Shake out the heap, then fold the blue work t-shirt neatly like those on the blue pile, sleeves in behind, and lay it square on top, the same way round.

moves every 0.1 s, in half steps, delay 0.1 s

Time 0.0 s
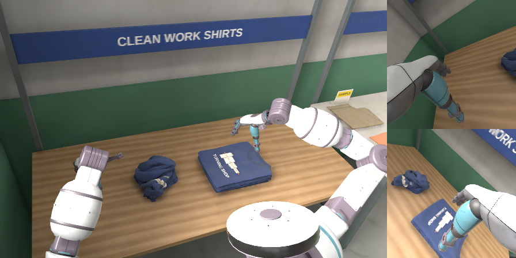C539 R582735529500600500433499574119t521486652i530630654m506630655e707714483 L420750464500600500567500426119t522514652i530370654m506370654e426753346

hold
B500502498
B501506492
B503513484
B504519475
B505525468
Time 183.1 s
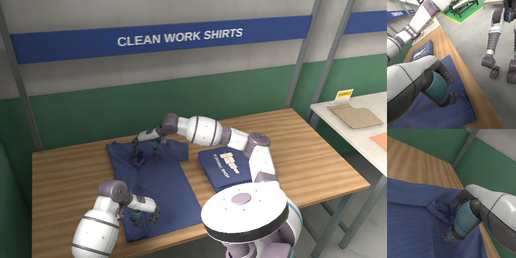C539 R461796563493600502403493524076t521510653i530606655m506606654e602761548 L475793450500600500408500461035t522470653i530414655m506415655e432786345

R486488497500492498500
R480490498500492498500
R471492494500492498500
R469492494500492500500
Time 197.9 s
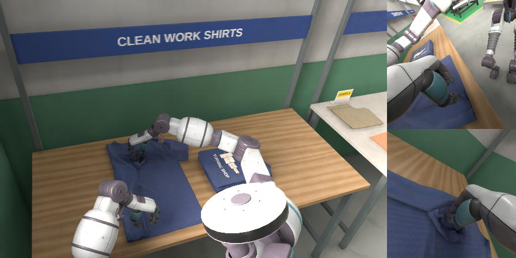C539 R449801561489599499401489495000t521554653i530564655m505560654e591766547 L475793450500600500408500461035t522470653i530414655m506415655e432786346

R516484505500506498500
R520484504500508498500
R518488503500508498500
R516492501500506498500
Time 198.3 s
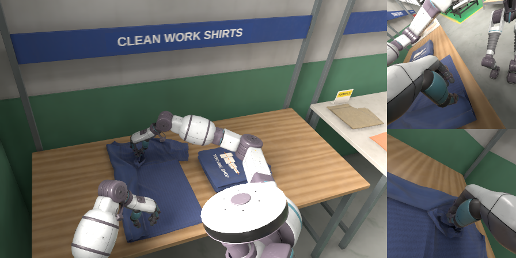C539 R453797562490600500400490499000t521554653i530564655m505560654e594764548 L475793450500600500408500461035t522470653i530414655m506415655e432786346

R508498501
hold
hold
hold
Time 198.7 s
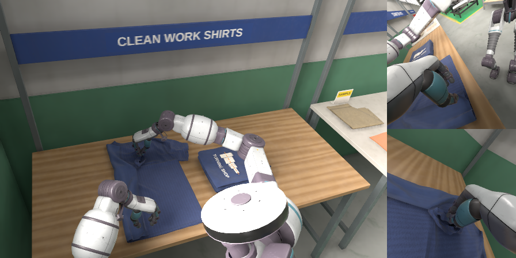C539 R455796562491600500400491501000t521554653i530564655m505560654e596763548 L475793450500600500408500461035t522470653i530414655m506415655e432786346

hold
R502490500
R500478498500502500500
R498466496500504500500
R493460493500506500500
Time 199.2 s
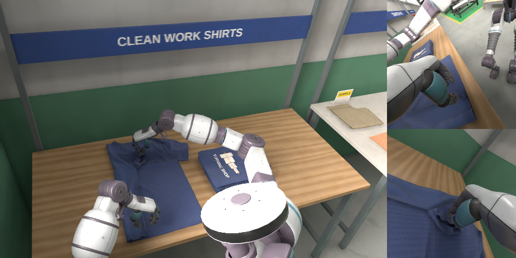C539 R455794562491600500400491502000t521554653i530564655m505560654e596763548 L475793450500600500408500461035t522470653i530414655m506415655e432786346

R489458493
R487460493e484486501
R483464493500502500500e480484502
R477464492
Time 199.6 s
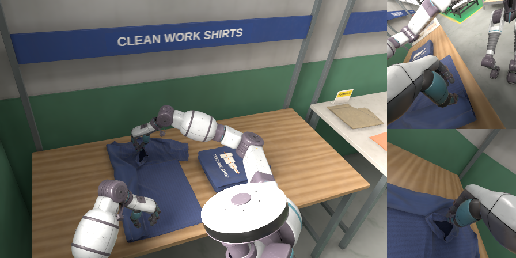C539 R453786561491600500400491505000t521554653i530564655m505560654e593761548 L475793450500600500408500461035t522470653i530414655m506415655e432786345

R471468488
R467468487
R465470485
R463470485
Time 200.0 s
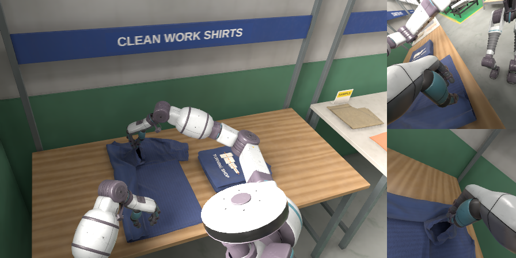C539 R448779559491600500401491505000t521554653i530564655m505560654e587759548 L475793450500600500408500461035t522470653i530414655m506415655e432786345

R461472485
R461478485
R461480483
R463484485
